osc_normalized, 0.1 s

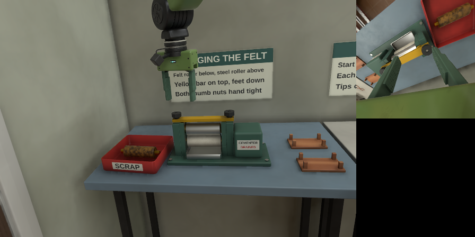R 968 200 207, 1 0 -100, 72 69 0, 70. Base. Camera 246 452 411, 90 -30 -33, -34 -93 -9

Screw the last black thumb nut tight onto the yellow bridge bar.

[-0.057, -0.014, 0.036, 0.000, 0.000, 0.000, -0.34, 0.000, 0.000, 0.000]
